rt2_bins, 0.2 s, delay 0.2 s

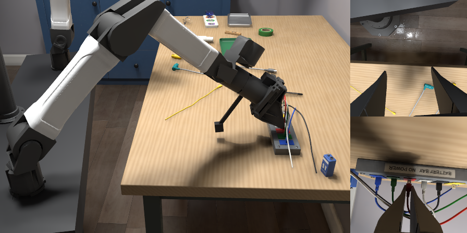R 643 -136 842, 83 -17 -53, 20 98 0, 9. L 285 285 992, -11 2 -99, 5 100 1, 75. Camera 283 -933 1369, 10 85 -51, 99 -13 -2

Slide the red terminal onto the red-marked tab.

0 128 128 124 130 129 128 255 128 128 128 128 128 128 0
